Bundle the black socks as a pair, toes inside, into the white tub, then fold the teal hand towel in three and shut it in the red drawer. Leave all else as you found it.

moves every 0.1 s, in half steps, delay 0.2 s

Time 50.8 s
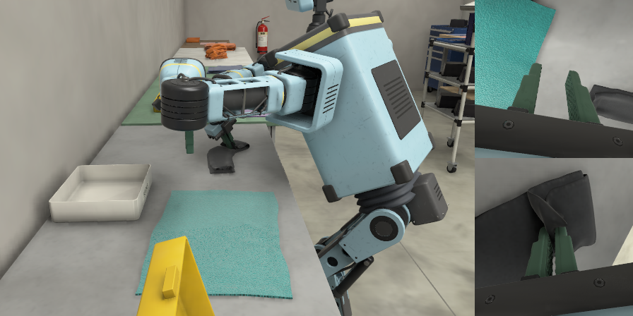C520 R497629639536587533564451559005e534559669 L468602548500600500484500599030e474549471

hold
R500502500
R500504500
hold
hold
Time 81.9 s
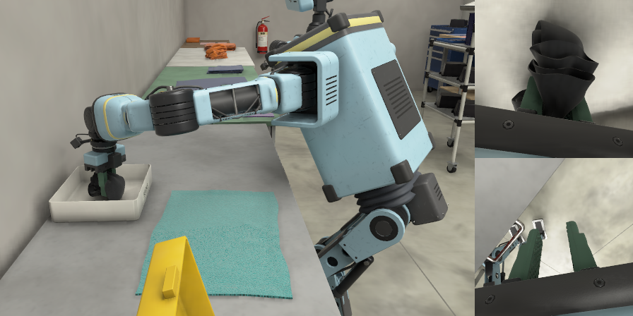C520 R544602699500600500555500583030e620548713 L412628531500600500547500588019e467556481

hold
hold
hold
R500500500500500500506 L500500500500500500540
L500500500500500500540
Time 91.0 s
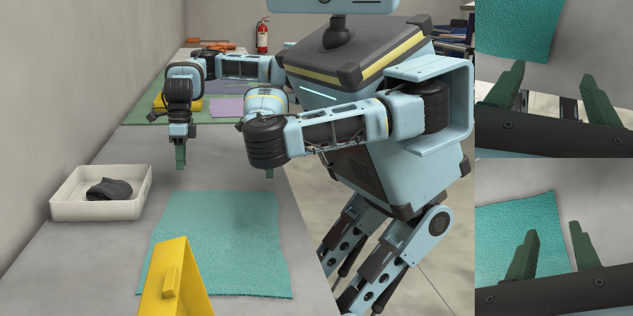C520 R462613544500600491501509600036e475550625 L524618543500600491501509600065e517570472

R497544494 L494524487
R493564492 L490536481
R492574491 L490544478
R496568491 L493544484499498502500
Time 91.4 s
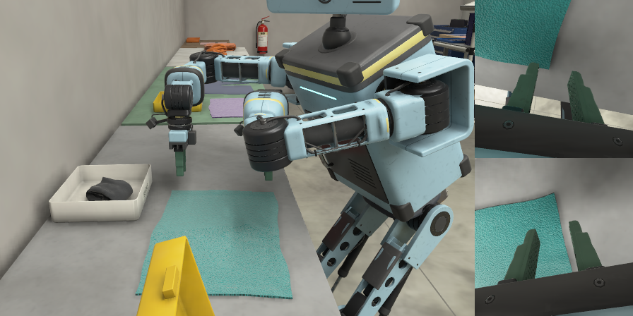C520 R461621542500600491501509600036e474554623 L523623540500600491501509600036e518572469

R499552495500500500500 L498540492
R500532500 L499528497
R500516500 L498516499
L498508499
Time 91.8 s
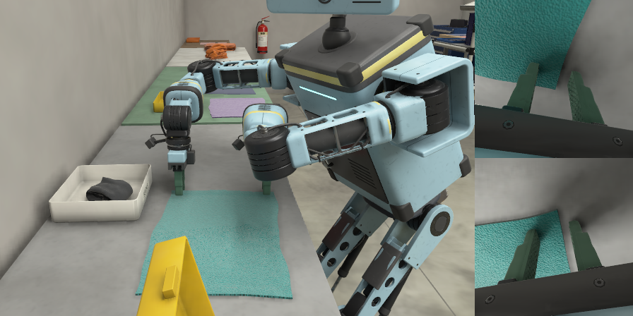C520 R461632541500600491501509600036e473560620 L522631538500600491500509600036e519575466

R499510502
hold
L498506499500500500500
hold
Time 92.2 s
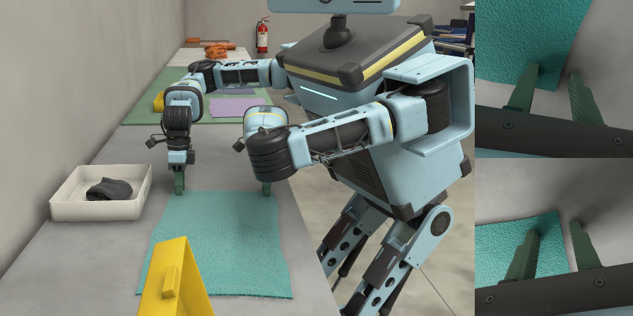C520 R461632541500600492501508600036e473560620 L522631538500600492500508600036e519575466

hold
R499508502500500500492 L498506499500500500492
hold
R500506500 L498506499498500499492
R500504500498500499492 L498504499498500499492
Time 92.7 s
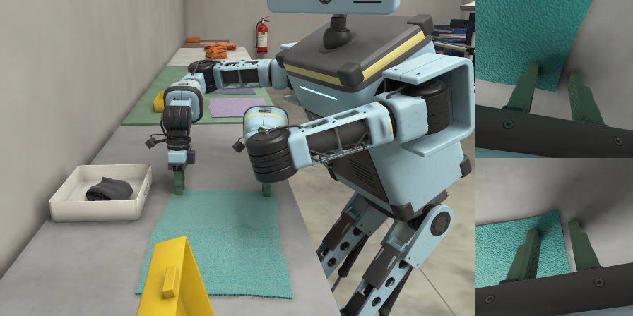C520 R461632541500600492501508600028e473560620 L522631538500600492501508600029e519576466

hold
R501504503500500500492 L500504500500500500492
hold
R499506502502500501493 L500504500500500500493
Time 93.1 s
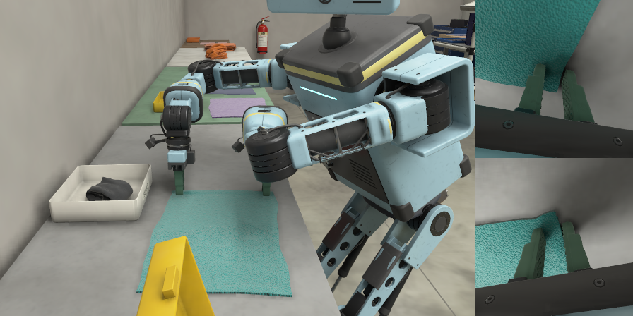C520 R461632541500600491501509600016e474560621 L522631538500600491501509600016e519575466

hold
R500506500501500498494 L501506498500500500496
hold
R499506502 L501506498
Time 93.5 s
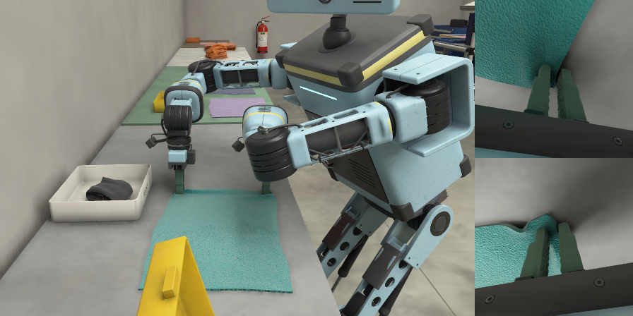C520 R461631541500600491501509600010e474560621 L522631538500600491501509600009e519575467

hold
R499504502502500501496 L501504498501500498497
L501504498501500498497
R500506500500500500497 L501506498
hold
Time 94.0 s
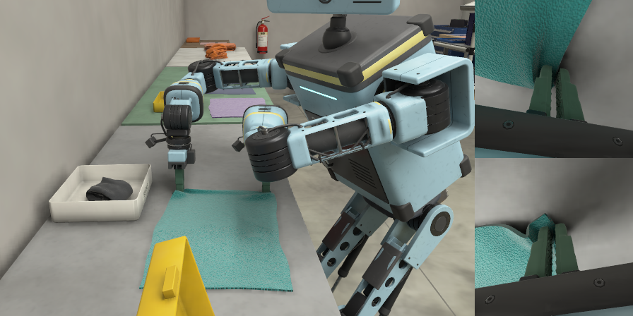C520 R461631541500600491501509600006e474560621 L522631538500600492501508600007e519575466

R501508503501500498500 L501506498500500500497
R499504502 L501502498
R499488497503500499500 L502488497
R501466491505500503500 L502466489503500499500
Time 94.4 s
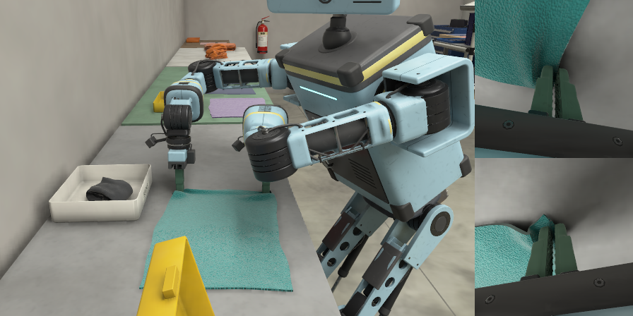C520 R461631541500600491501509600005e474560621 L522630538499600492501508600005e519575466

R499436478507502504500 L500438477505500499500
R495414460506502506500 L499418462505502499500e496442451
R494416441508502507497 L499418446505502499497e500430436
R494428427508502507500e482456418 L497430434508500498500e514448420
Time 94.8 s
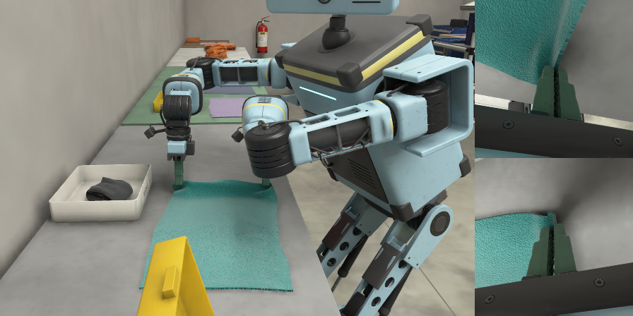C520 R460619536497600495501505600004e472554616 L522618533499600495501505600003e518567459

R494446414508502507500e486464404 L495448421508500498500
R492462405508502507500e492474394 L495464412505500499500
R492484401508500507500e499488386 L494484406505500499500
R492502398507500508500e507496384 L492502405507500500500
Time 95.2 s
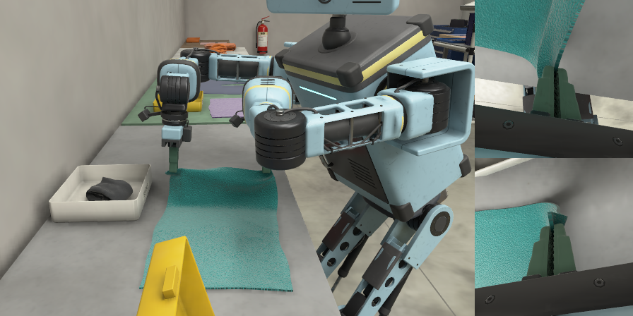C520 R459606518493600501502499600003e468547595 L521606516500600500501500600003e523559440

R492526401507502508500e514510391 L495524409507502500500
R493542408507502508500e521520395 L493542415507502500500
R493558424507500508500e525530408 L494558427505500499500
R494568439505500507500e526536418 L495568440504500500500
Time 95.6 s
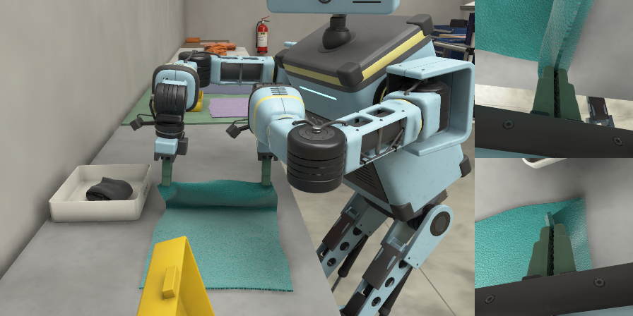C520 R458611496487599507504494600003e471548570 L519610496500600506502494600003e538563419

R496570459505502507500 L498570460506500501500e554548466
R497564473505502507500 L498564476e540550482
R499546486 L498548487503500499500e524532491
R499530495501500503500 L499532495503500499500
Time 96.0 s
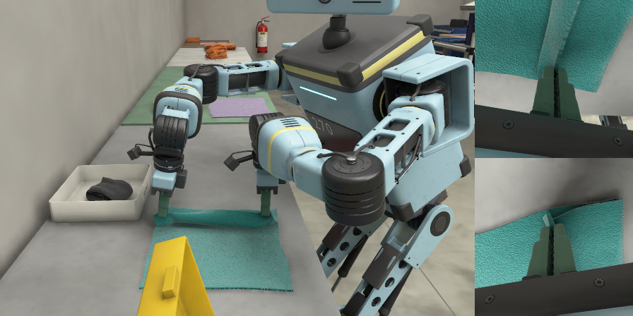C520 R457626486483598511505489599003e477556555 L519624486500599510502490599003e550573411

R498514499 L500516500
hold
hold
R498500499 L498500499500500500500
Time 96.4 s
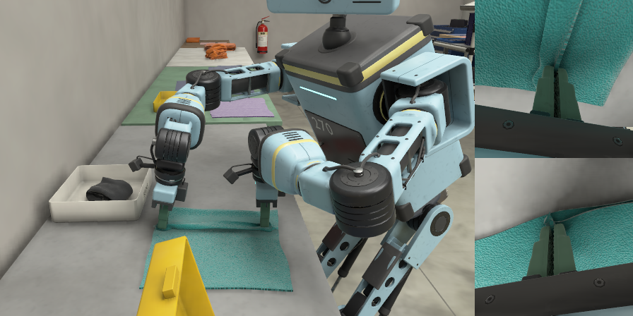C520 R457629485481598511505489599003e478558554 L518628486500599512503488599003e551575410

hold
R500502500
hold
hold
R500500500 L500500500500500500500
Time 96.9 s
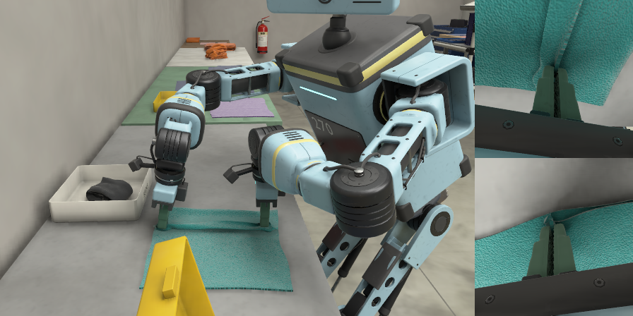C520 R457629485481598511505489599003e478558554 L518628486500599512503488599003e551575410

hold
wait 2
R500502500500500500522 L500502500500500500522
hold
hold
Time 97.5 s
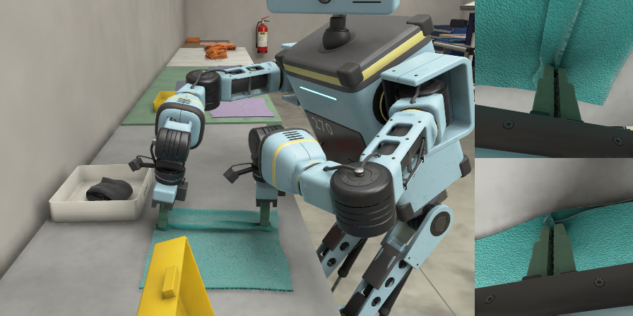C520 R457629485481598512505489599003e478558554 L518627486499599512503488599003e552575410

hold
R499496497 L499498497
R499490490 L501492491499500497500
R500476484 L500482484
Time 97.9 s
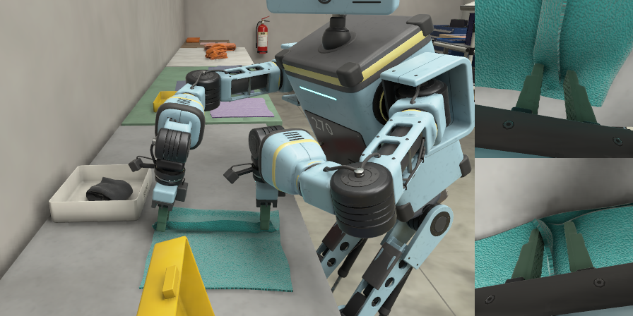C520 R457629485481598512505489599025e478558554 L518628485499599512503488599025e552575410

R498452483 L498462480
R493436489499504497500 L491452479500504500500
R482448503497512494500 L476462477500512500500
R468468516497520489500 L460480470498520499500
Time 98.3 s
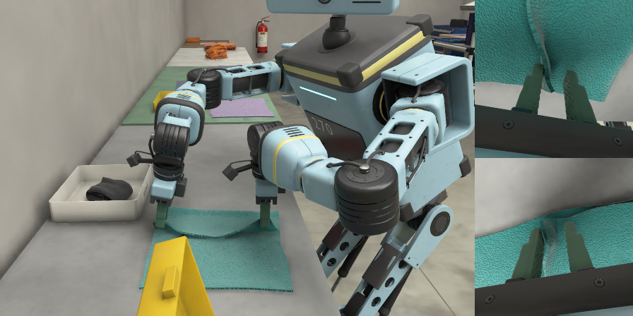C520 R456621482481598512505489599025e479554551 L518622482500599511503488599025e553570408

R458482522496524486500 L448496463497524501500
R455490522495526485500 L442504460497528501500
R455494522495528485500 L444506461497528501500
R458494522496526486500 L449504464497526501500
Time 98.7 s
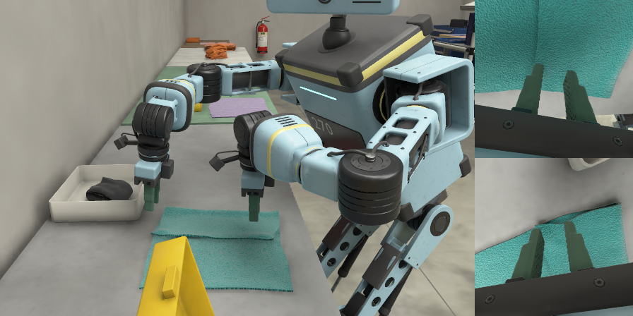C520 R449614485492599511520491598025e478553553 L508618475502599510519489598025e552568408

R469494517496518491500 L461504471497520501500
R481496510497512494500 L474502481497512501500
hold
L497500498
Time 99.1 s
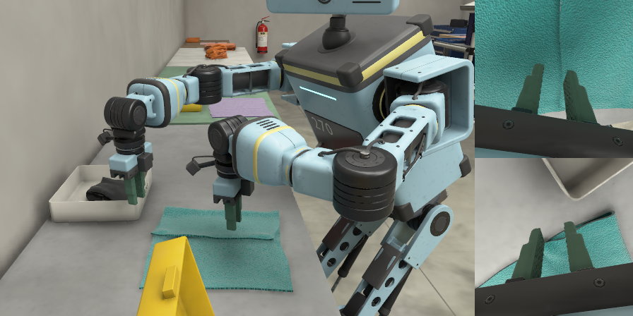C520 R441613489502600508535491593025e479554551 L499619468504600508535491593025e550567409

hold
hold
B501500502
R499500502 B503502512
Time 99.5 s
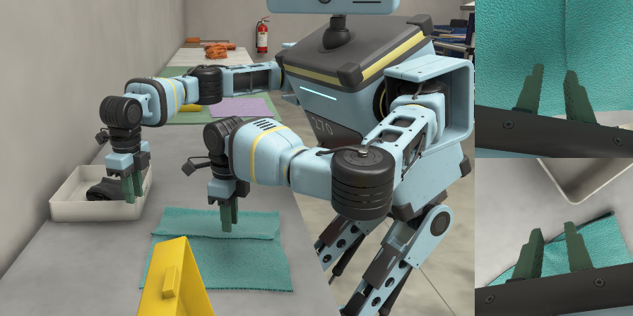C520 R440613490503600508536491593025e479554551 L498619467504600508536491593025e550567409

B507504528
B510506544
B513508557
B515510564
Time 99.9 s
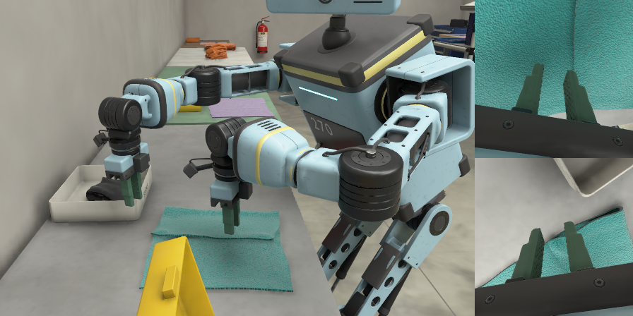C520 R442613480503600508531491595025e477554540 L501619460503600508531492595025e558567404

B516510565
B515509562
B513508553
B509506540
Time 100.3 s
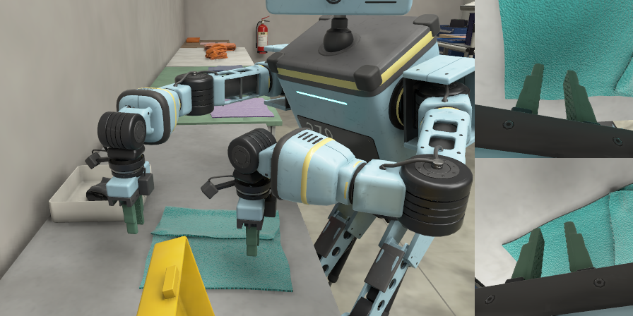C520 R452613445501600509512491599025e475554511 L513619438502600509512491599025e581567393

B505503523
hold
hold
hold
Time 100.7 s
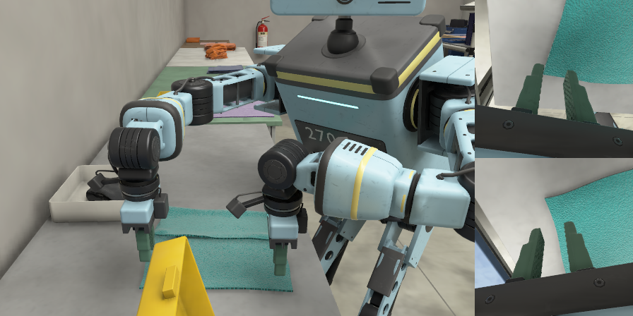C520 R460613428500600509502491600025e475554499 L522619426501600509502491600025e591567391

hold
hold
R500510500500500500511 L500506500500500500511
R501534505500498500500 L502518504500498500500
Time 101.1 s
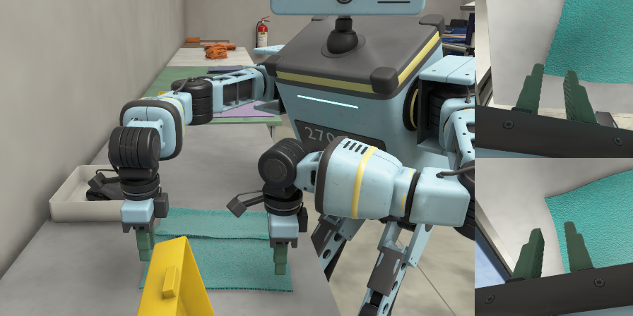C520 R460613429500600509502491600025e475554500 L522619427501600509502491600025e591567391

R502556508500496500500 L505532503500496500500
R502568508500496500500 L505540503499496502500
R503568506500496500500 L505542503
R502554504 L502538501500498500500
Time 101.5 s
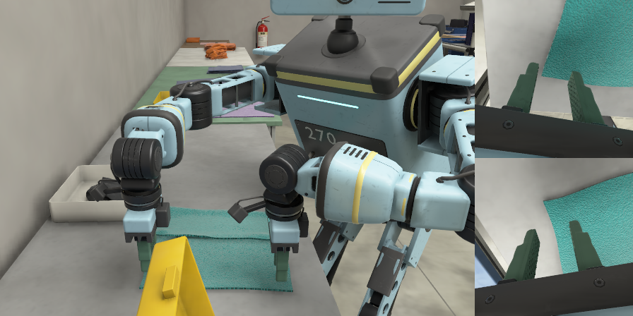C520 R460622430500600509500491600036e474560501 L522624428501600509500491600036e592570391

R500534500 L500530500
R500520500 L500518500
R500508500 L502510501
R500508500
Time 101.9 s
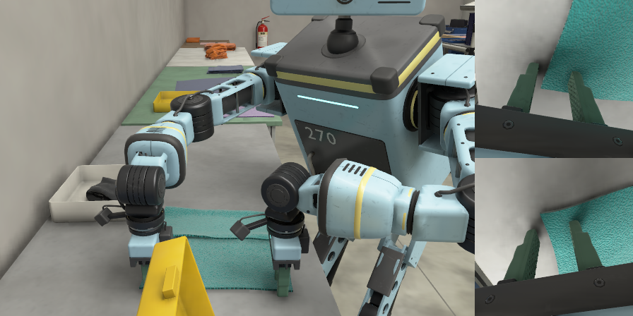C520 R461632430500600509499491600036e475565501 L523631428500600508499492600036e592573392

L502508501
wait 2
R500508500500500500492 L502508501502500501492
R500506500 L502506501
R499506502502500501492 L501506503501500498492
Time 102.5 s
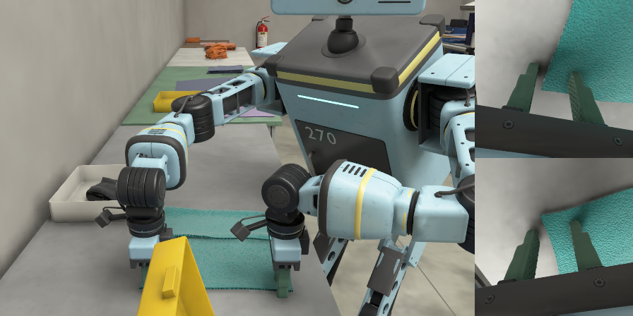C520 R461632430500600508499492600036e475565501 L523631428500600508499492600036e593573392

L501506503501500498500
R500506500500500500492 L500506500501500498492
hold
R500506500500500500493 L501504498500500500492
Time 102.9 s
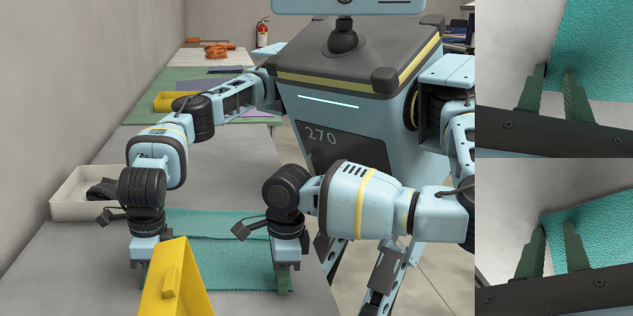C520 R461632431499600509499491600018e475565501 L523631428500600509499491600019e592573392

L501506498
R501506498498500499497 L500506500500500500495
hold
R499506497501500498497 L501508498498500499497
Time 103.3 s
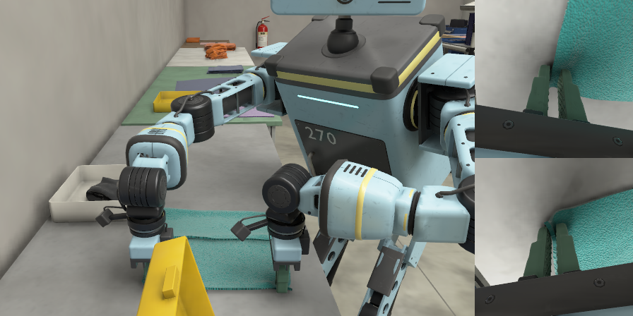C520 R461632431499600509499491600004e475565501 L523631428499600509499491600007e593573392

L501506498
L502506497501500498500
hold
L501506498
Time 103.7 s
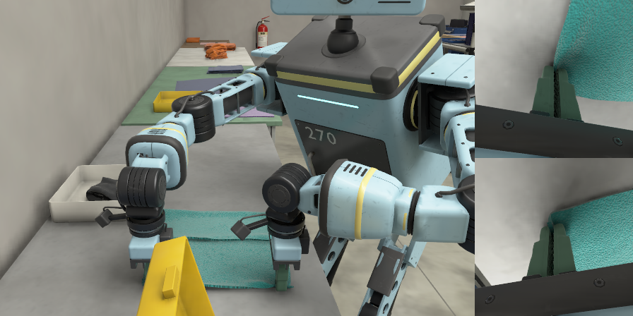C520 R461632431500600509499491600003e476565500 L523631428499600508499492600003e593573392

hold
hold
R500490504497500501500 L501490503498498499500
R498470511496500500500 L501470510497498498500
R496442523496498500500 L498442527494500499500
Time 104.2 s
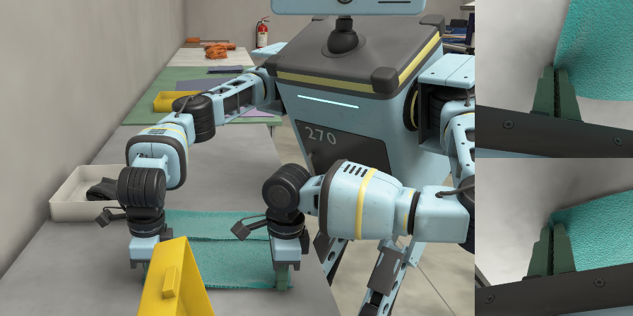C520 R461631431500600508499492600003e474564502 L523630428500600509498491600003e592573392

R497424537494498499500 L498424543494500499500
R496424551494500499500 L498424556494498499500
R496434560496500500500e445464575 L497434570494498499500
R495446569496498500500e449468577 L495448580494500499500
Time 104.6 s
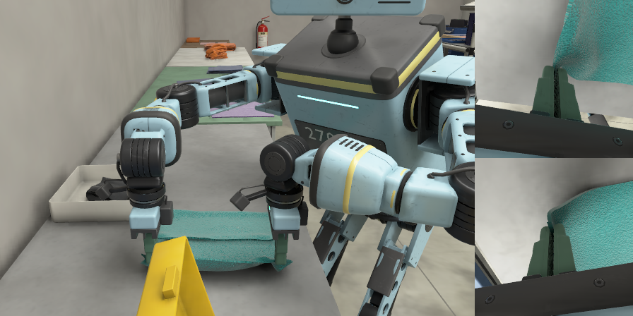C520 R460617438499600504498496600003e462558514 L522616437500600504498496600003e586566392

R496456576497498498500 L496458588496500500500
R497468581495500497500 L496468595497500498500
R495476585496500500500 L494478598496500500500
R494490587496500500500 L494490598496500500500e424482551
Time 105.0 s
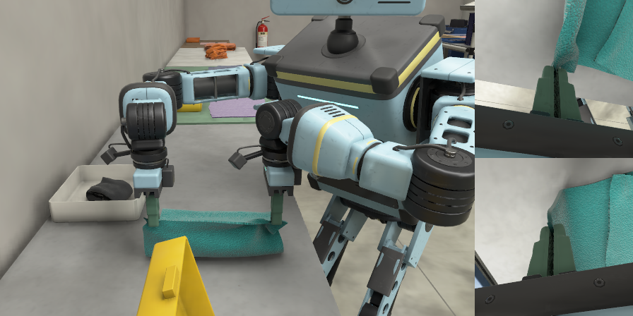C520 R459607454500600499497501600003e452553532 L521606456500600500497500600003e571562399

R495498585496500500500 L494500598496498500500e427464555
R495510585497498498500 L494510598496498500500e426470564
R493520584497498498500 L494520598496500500500e430492573
R494534579496500500500 L495532594496500500500
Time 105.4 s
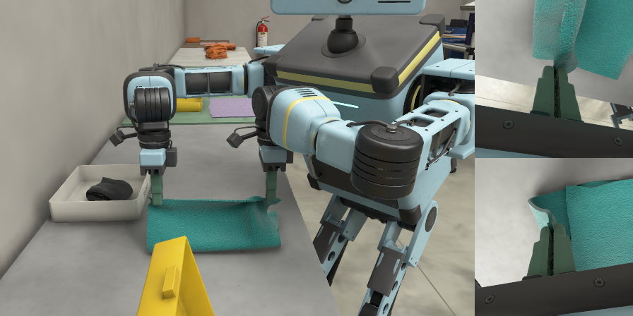C520 R458606473500600496496504600003e446553552 L520605477501600495496505600003e554556412

R494542575496500500500 L496542588496500500500
R496556567496498500500 L497552577496500500500
R497560554493498500500 L497558565496498500500
R496562539 L499562546496498500500
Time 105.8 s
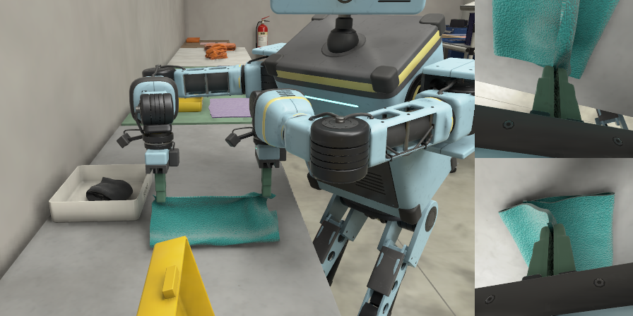C520 R457615489500600492496508600003e446558571 L519614496501600491496509600003e542560428

R497556526496500500500e506516534 L499558530497500501500
R499544513496500500500e504510521 L500544516497500501500
R499528506 L499528509
R500514504 L500512504
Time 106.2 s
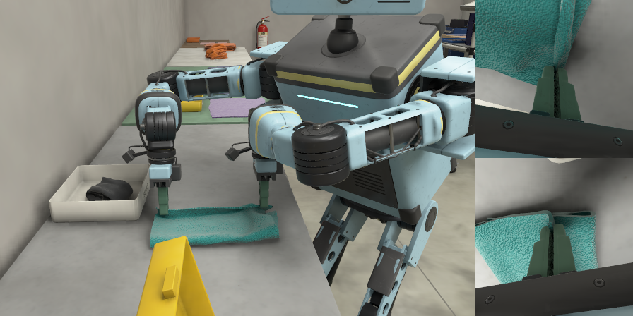C520 R457627496500599488495512599003e448562579 L519626504501599488495512599003e538566437

L500504500
hold
hold
hold
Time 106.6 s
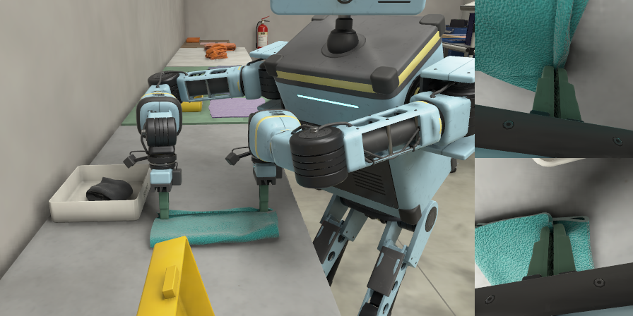C520 R457629496501599488496512599003e448562579 L519628504501599488495512599003e538566438

hold
R498500499
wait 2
R497502501500500500522 L500502500500500500522
hold
R500500500 L500500500
hold
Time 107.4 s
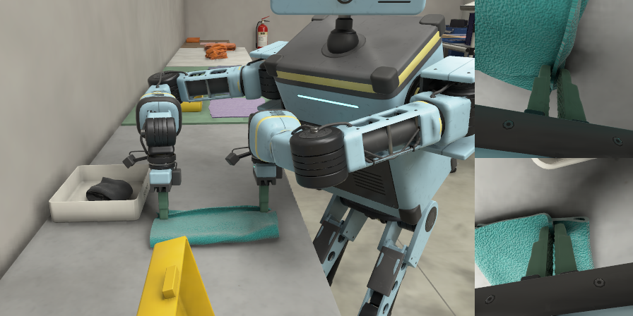C520 R456629496501599488495512599018e448562579 L519628504501599488495512599024e538566438

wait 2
R499500502 L499498502
R499488509 L499488509
R500472516 L500474516
R502450513497500501500 L502452513500498500500
